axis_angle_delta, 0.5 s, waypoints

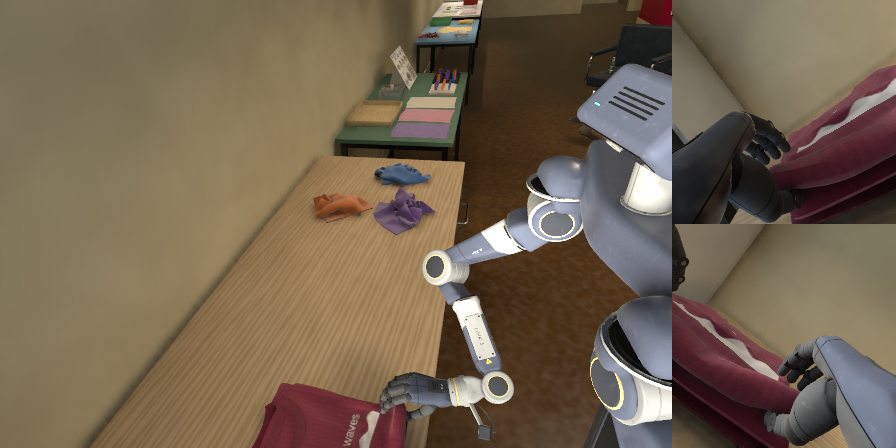R 416 19 891, 69 6 -72, 72 6 69, 44, tips 15 19 124, 21 78 125, 4 77 125, -12 73 122, -28 75 109. L 446 226 891, 69 -11 -72, -71 11 -69, 44, tips 15 -18 124, 21 -77 125, 4 -77 125, -13 -76 121, -28 -76 109. Base. Camera 387 616 1801, 17 -83 -54, -99 -14 -9

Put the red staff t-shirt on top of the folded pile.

right position: 0.6 0.1 0.5; gripper: 4.7; thumb: 0.0 -0.5 0.0; index: 0.0 -0.1 0.0; middle: 0.0 0.0 0.0; ring: -0.1 0.4 0.0; little: 0.0 0.3 -0.1
left position: 0.5 -0.2 0.4; gripper: 4.5; thumb: 0.0 0.1 0.1; index: 0.0 0.1 0.0; middle: 0.0 -0.1 0.0; ring: 0.0 -0.1 0.0; little: 0.1 -0.3 0.0
base: 0.0 0.0 0.0
